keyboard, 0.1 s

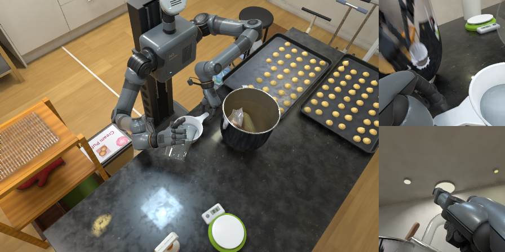R 27 901 558, 98 15 15, 20 -86 -46, 0, tips 68 95 79, 25 42 60, 6 42 54, -14 42 48. L 106 1050 760, -24 94 -24, -72 0 70, 14, tips 17 -26 124, 25 -67 125, 6 -45 64, -14 -43 56. Camera 1111, 2 83 55, 100 -2 0

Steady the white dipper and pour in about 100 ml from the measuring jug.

R> w1 L> x14
